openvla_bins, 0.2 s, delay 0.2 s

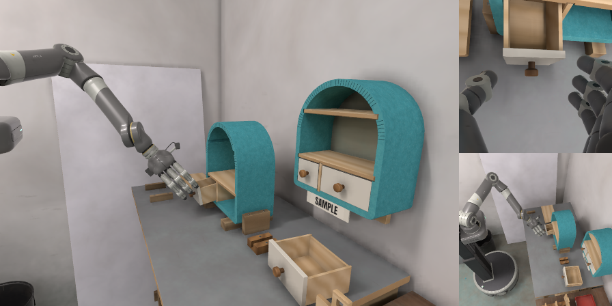R -179 132 1019, 63 72 27, 35 5 -94, 108, tips 0 -67 176, 30 65 178, 0 64 178, -30 65 178. Base. Camera 466, 1 -98 -22

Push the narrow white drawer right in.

135 133 111 107 140 109 182 128 128 128 128 128 128 128 128 128 128 128 128 128 128 128
